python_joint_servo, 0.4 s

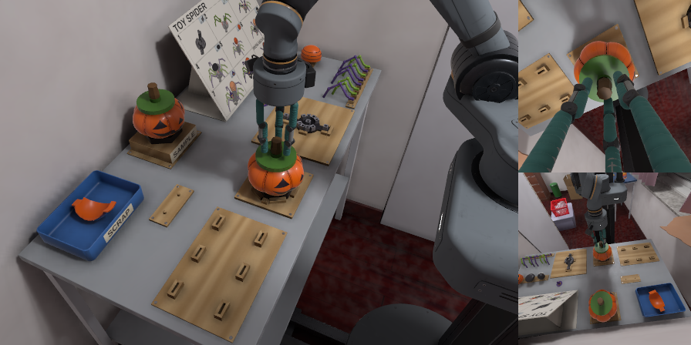R joints 51 -63 32 110 -11 43 166, 504 -50 146, 0 0 -100, 25 -97 0, 42. Torso joints 805. Base. Camera 257 576 757, 29 -63 -72, -91 -42 0
arm.servo_j([0.898, -1.104, 0.566, 1.924, -0.194, 0.756, 2.896])
arm.gripper.move(0.042)
torso.move(0.805)
base.move(0.000, 0.000, 0.000)

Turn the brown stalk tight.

arm.servo_j([0.898, -1.133, 0.376, 1.979, -0.261, 0.844, 2.865])
arm.gripper.move(0.059)
